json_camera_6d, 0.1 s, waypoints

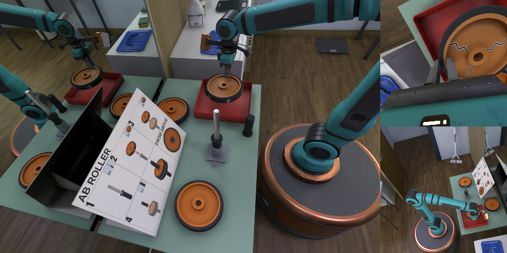R 174 -243 924, 12 59 80, -35 77 -53, 17. Camera 734, -12 -60 -79
{"arm": {"position": [0.174, -0.243, 0.924], "rotation": [0.931, 0.214, -0.295, -0.346, 0.775, -0.529], "gripper": 0.017}}

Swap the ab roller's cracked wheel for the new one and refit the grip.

{"arm": {"position": [0.176, -0.239, 0.937], "rotation": [0.929, 0.222, -0.297, -0.354, 0.770, -0.531], "gripper": 0.000}}
